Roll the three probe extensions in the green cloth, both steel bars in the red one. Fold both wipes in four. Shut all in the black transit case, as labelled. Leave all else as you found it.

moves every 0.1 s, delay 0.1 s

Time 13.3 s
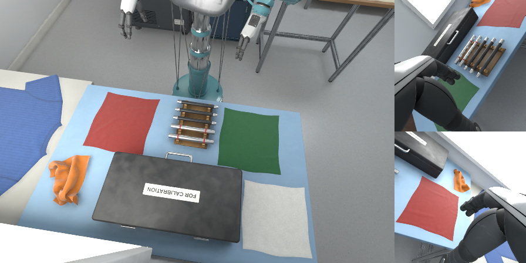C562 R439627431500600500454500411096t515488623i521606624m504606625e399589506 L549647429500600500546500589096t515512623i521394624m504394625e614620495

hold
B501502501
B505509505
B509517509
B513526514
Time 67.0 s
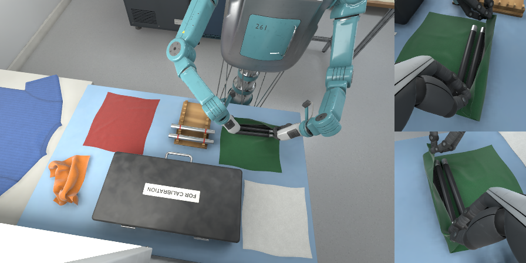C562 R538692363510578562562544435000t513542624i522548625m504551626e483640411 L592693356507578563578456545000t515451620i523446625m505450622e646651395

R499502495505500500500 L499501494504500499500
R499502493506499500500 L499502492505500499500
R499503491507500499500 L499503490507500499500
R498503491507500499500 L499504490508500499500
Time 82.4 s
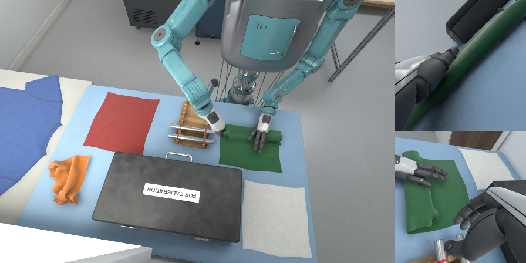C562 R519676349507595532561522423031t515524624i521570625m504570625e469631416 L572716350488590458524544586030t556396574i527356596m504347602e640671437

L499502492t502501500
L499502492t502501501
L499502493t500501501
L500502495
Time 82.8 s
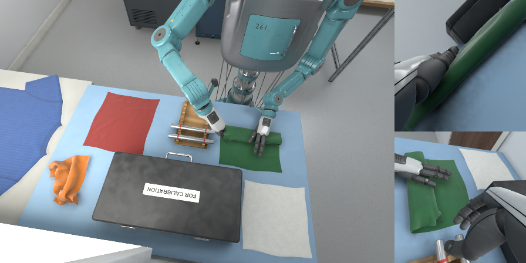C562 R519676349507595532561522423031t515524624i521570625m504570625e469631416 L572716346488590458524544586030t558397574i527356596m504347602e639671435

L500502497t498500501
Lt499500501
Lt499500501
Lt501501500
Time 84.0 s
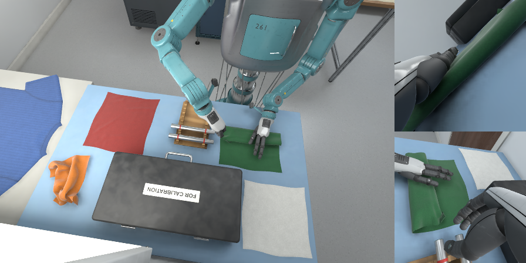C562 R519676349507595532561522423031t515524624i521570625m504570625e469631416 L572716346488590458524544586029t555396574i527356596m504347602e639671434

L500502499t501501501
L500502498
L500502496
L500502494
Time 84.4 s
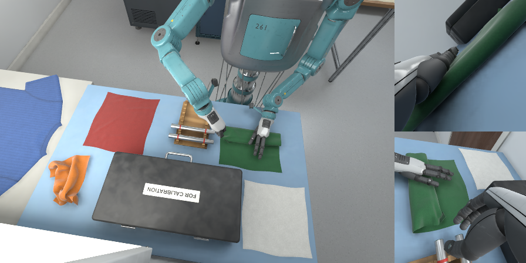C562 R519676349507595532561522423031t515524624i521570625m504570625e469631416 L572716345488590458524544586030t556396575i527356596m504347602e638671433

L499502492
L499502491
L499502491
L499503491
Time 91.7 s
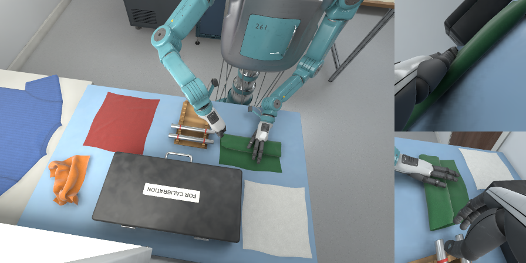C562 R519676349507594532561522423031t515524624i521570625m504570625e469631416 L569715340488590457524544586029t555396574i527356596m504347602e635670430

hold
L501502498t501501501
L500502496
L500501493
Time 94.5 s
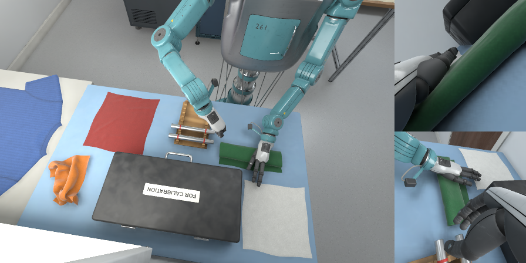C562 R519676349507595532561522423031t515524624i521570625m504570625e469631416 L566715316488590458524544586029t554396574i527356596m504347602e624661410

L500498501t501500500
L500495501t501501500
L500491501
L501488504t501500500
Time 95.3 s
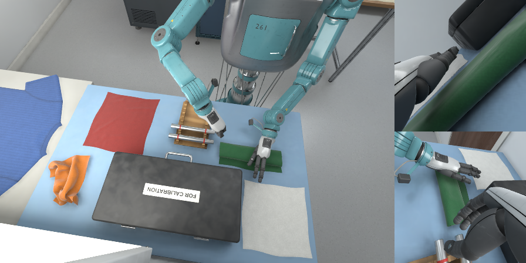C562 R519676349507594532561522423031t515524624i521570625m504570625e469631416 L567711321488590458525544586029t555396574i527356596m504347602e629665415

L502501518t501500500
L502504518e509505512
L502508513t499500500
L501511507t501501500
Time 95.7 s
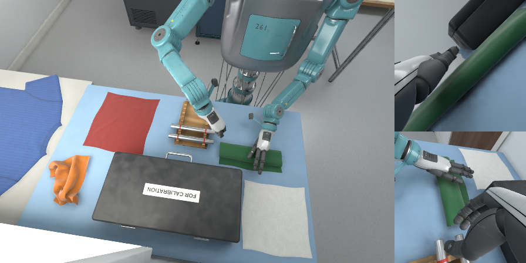C562 R519676349507594532561522423031t515524624i521570625m504570625e469631416 L568712329488590457525544586030t556396574i527356596m504347602e633667420

L500511503t499500500
L499507501
L500504500
hold
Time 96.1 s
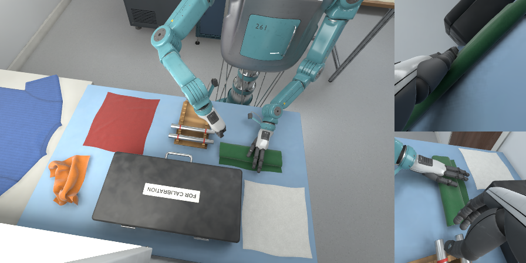C562 R519676349507594532561522423031t515524624i521570625m504570625e469631416 L568715330488590457525544586029t555396574i527356596m504347602e632667421

hold
L500501498t500500501
L500501496
L500501493t500500501
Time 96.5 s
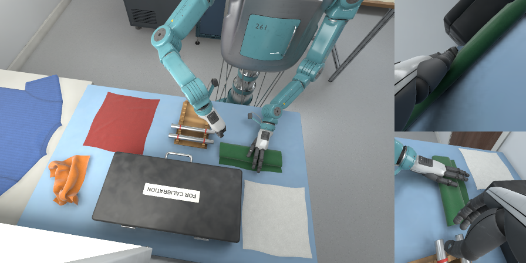C562 R519676349507595532561522423031t515524624i521570625m504570625e469631416 L568715330488590458524544586029t556396574i527356596m504347602e631667420

L500501491
L499501490
L499501489
L499501488t501501501
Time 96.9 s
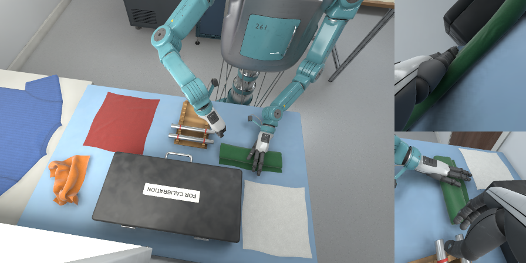C562 R519676349507595532561522423031t515524624i521570625m504570625e469631416 L567715326488590457525544586029t556396574i527356596m504347602e629666417

L499501487
L498501487
L498501488t499500500
L498501488
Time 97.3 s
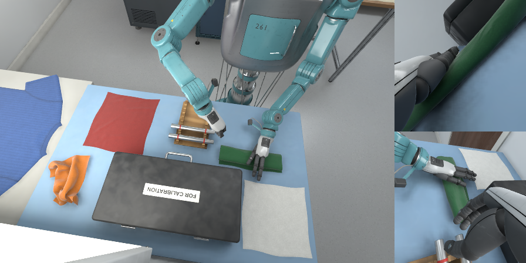C562 R519676349507595532561522423031t515524624i521570625m504570625e469631416 L567715320488590458524544586030t556396575i527356596m504347602e626663413

L499501488
L498501489
L498501488e496492487
L498501488e496490485
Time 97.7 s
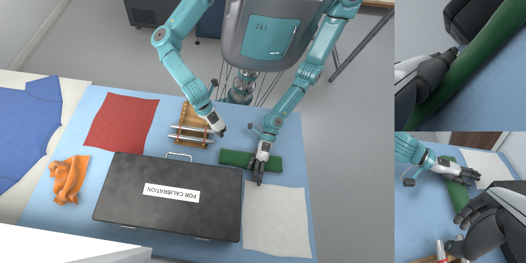C562 R519676349507595532561522423031t515524624i521570625m504570625e469631416 L566715316488590458524544586029t555396574i527356596m504347602e624660408

L499501487e494490486
L498501489e493491489
L499501491e495492490
L499501493t501500501e496493492
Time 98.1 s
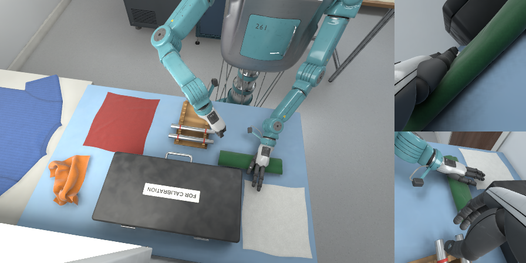C562 R519677349507595532561522423031t515524624i521570625m504570625e469631416 L565715311488590458524544586029t555396574i527356596m504347602e622657403

L499501495e497494494
Le499497497
hold
L501501500
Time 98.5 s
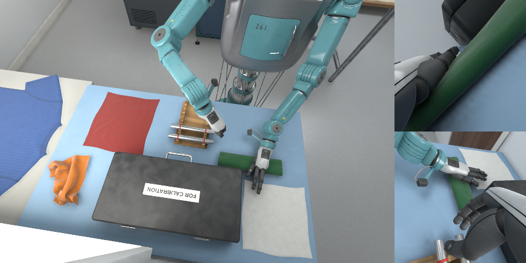C562 R519676349507595532561522423031t515524624i521570625m504570625e469631416 L565715309488590458524544586030t556396575i527356596m504347602e621655401

hold
Lt499500500
L500501499
L500501497
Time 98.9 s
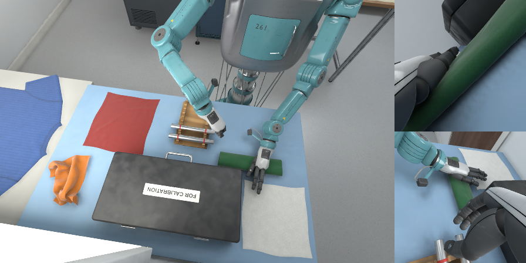C562 R519676349507595532561522423031t515524624i521570625m504570625e469631416 L565715309488590458524544586030t555396575i527356596m504347602e621655401

L499501495e496493493
L499501493t501500500e495490491
L499501491e491489491
L499501491e488488491
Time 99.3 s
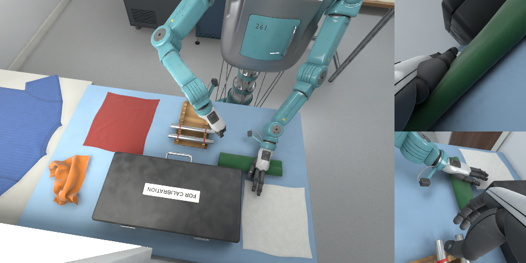C562 R519676349507595532561522423031t515524624i521570625m504570625e469631416 L565715306488590458524544586030t556396574i527356596m504347602e618651397

L499501491e487487491
L499500492e486486492
L500501494e487488494
L500500496e489490496
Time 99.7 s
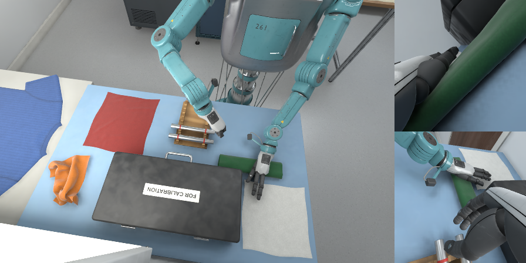C562 R519676349507595532561522423031t515524624i521570625m504570625e469631416 L564715303488590458524544586030t556396574i527356596m504347602e612646394

Le494494498
hold
hold
L499497501
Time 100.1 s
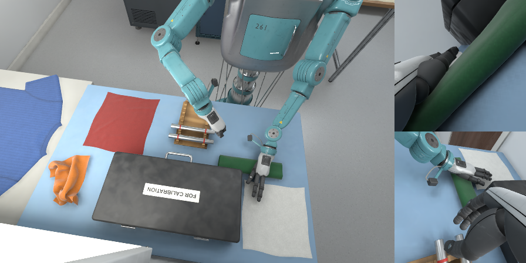C562 R519676349507595532561522423031t515524624i521570625m504570625e469631416 L564715302488590458525544586029t556396574i527356596m504347602e611644393

L500491501
L502484502499500500500
L503479504e534513502
L506478511502500500500e538509500
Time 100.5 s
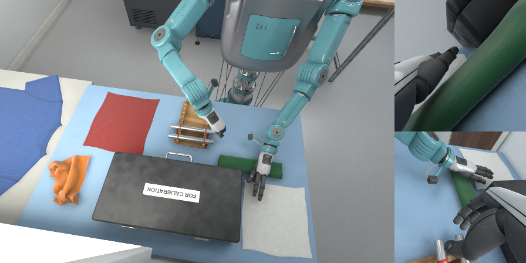C562 R519676349507594532561522423031t515524624i521570625m504570625e469631416 L565710302488590457524545586030t556396574i527356596m504347602e622650395

L510481517506500499500e538507501
L511481520507501498500
L511482521507501498500
L512483521507500498500
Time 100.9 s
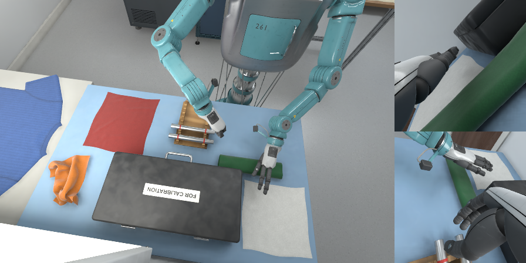C562 R519676349507594532561522423031t515524624i521570625m504570625e469631416 L569702310490593464526537589030t556396574i527356596m504347602e637652395

L512483520507500498500
L512482520507500498500
L513482520508500499500
L513483520507500498500
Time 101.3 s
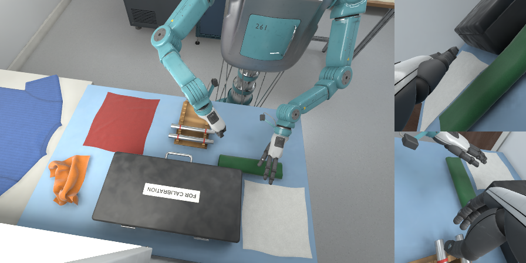C562 R519676349507594532561522423031t515524624i521570625m504570625e469631416 L575695319493596474527527592030t556396574i527356596m504347602e647652396

L513483519507500498500
L513483519507500498500
L512483519507500498500
L511485518507500498500
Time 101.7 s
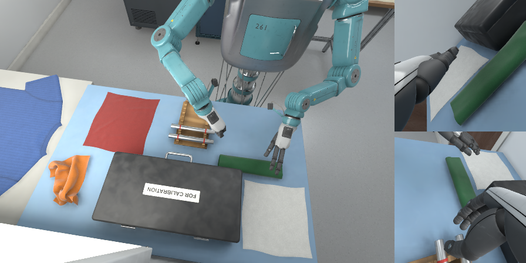C562 R519676349507594532561522423031t515524624i521570625m504570625e469631416 L580687328495599484527517595030t556396574i527356596m504347602e654650396

L510487516506500498500
L507490512504500499500
L505493508503500499500
hold
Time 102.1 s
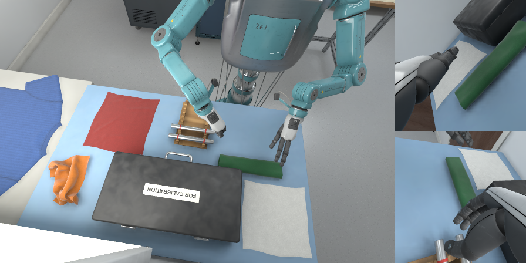C562 R519676349507594532561522423031t515524624i521570625m504570625e469631416 L584682335497600491528510596030t556396574i527356596m504347602e657649396

L501499501
hold
hold
Li500500501
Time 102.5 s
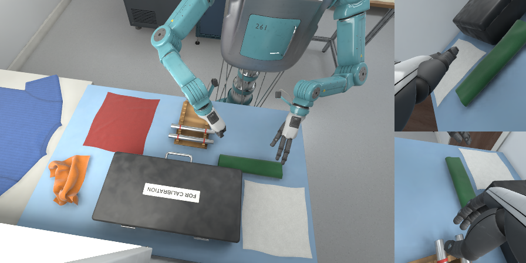C562 R519676349507594532561522423031t515524624i521570625m504570625e469631416 L585682335498600492528508596030t556396574i527356596m504347602e657649396

Lt510508504i499505506m500502503
Lt522533520i498513513m500513511
Lt514562538i496527522m500525518
Lt480584544i496527519m500534517
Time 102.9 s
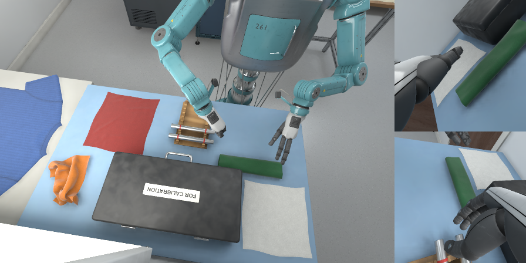C562 R519676349507594532561522423031t515524624i521570625m504570625e469631416 L585682335498600492528508596040t572415587i525365606m504356610e657649396

Lt442585530m500528512
Lt450555513i498514507m500520506
Lt467529498i499508503m500511502
hold
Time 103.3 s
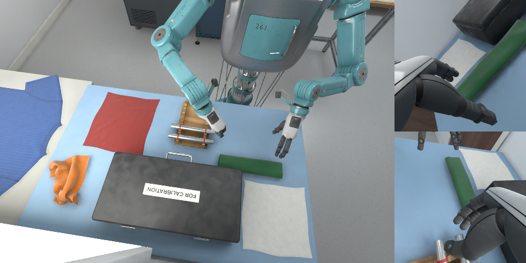C562 R519676349507594532561522423031t515524624i521570625m504570625e469631416 L585682335498600492528508596096t525504625i521392623m504390625e657649396

Lt493505498
hold
Lt498501500
hold
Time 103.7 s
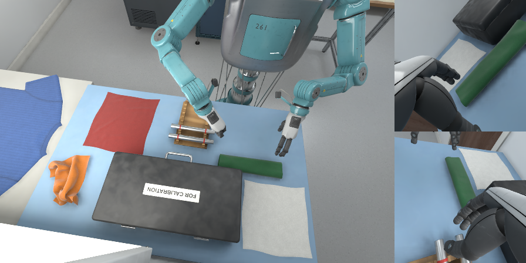C562 R519676349507594532561522423031t515524624i521570625m504570625e469631416 L585682335498600492528508596096t516512623i521394624m504393625e657649396

hold
hold
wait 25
B501499503
B503495514
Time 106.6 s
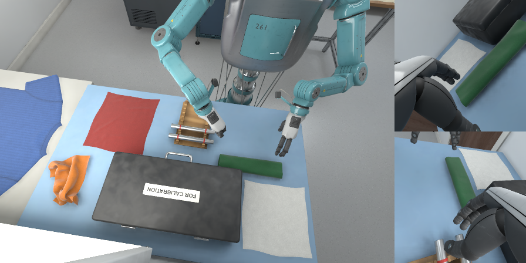C562 R519676349507595532561522424031t515524624i521570625m504570625e469631415 L585682335498600492527508596096t515512623i521394624m504393625e657649396

B507490529
B512485544
B516482555
B518479563
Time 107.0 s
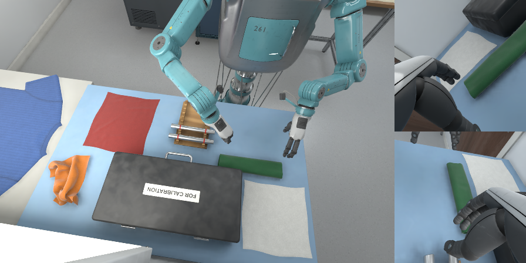C562 R528676338503595533570522432031t515524624i521570625m504570625e470631398 L595682333499600491515509598096t515512623i521394624m504393625e659649402

B518478567
B518478566
L500500500 B517480561
B514483553
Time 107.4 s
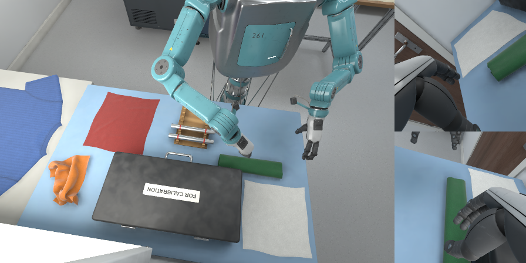C562 R544676324496594533582522447031t515524624i521570625m504570625e475631370 L611682332501600492495509600096t515512623i521394624m504393625e659649413

B511487541
B507492526
hold
hold
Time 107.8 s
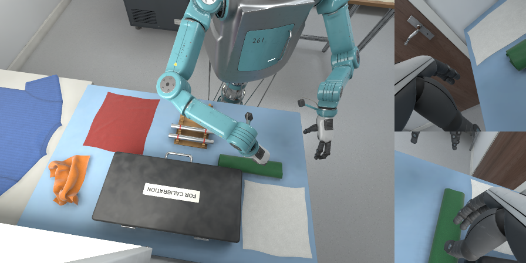C562 R552677318493594532587522455031t515524624i521570625m504570625e480631359 L618682332501600492486508599096t515512623i521394624m504393625e659649418

hold
hold
hold
hold
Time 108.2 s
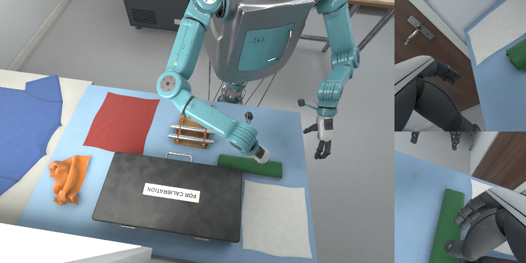C562 R552677319493594532586522455031t515524624i521570625m504570625e479631359 L618682333501600492487508599096t515512623i521394624m504393625e659649417

hold
hold
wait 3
R496499501499502500500
R492498503497505500500
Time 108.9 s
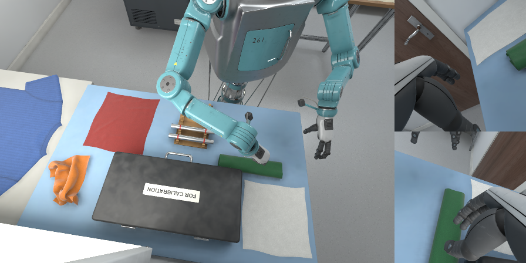C562 R551676319494595532586521454031t515524624i521570625m504570625e479631360 L618682333501600492487508599096t515512623i521394624m504393625e659649417

R486497505496508500500
R482497506495510499500
R478496508494512499500
R475495509493513500500i500499500
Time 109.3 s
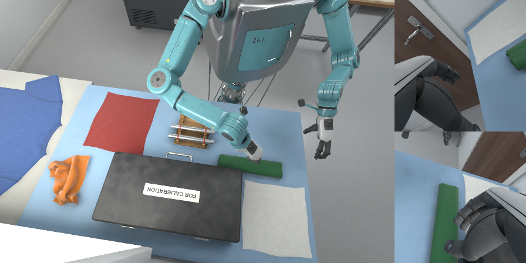C562 R544675321498597525578517440031t515524624i521570625m504570625e468631365 L618682333501600492487508599096t515512623i521394624m504393625e659649417

R474495509492514500500
R474495509492514499500
R474495509492514499500m500499500
R474495509492514500500
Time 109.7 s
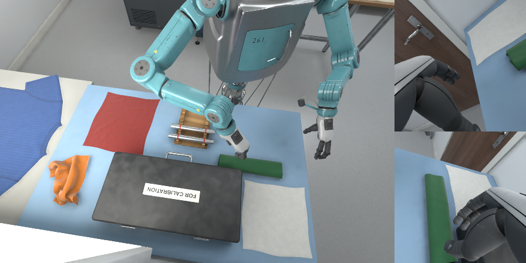C562 R533673325503599512564508424031t515524624i521569625m504570625e454627375 L618682333501600492487508599096t515512623i521394624m504393625e659649417

R474495509493514500500t500501500
R475496509493514499500
R475496509492514499500
R474496510492514500500t500499500
